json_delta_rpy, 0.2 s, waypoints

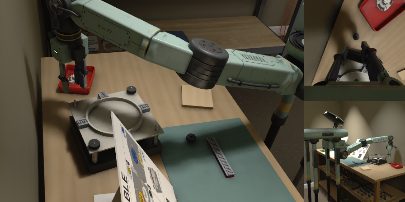R 854 -153 107, 0 0 -100, -85 -52 0, 38. Base. Camera 880 662 703, -24 -74 -63, -96 25 7

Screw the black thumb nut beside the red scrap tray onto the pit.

{"arm": {"position": {"x": 2.3, "y": -15.1, "z": -39.8}, "rotation": {"roll": -0.2, "pitch": -0.1, "yaw": 9.2}}, "base": {"forward": 0.0, "left": -0.2, "turn_left": 0.0}}
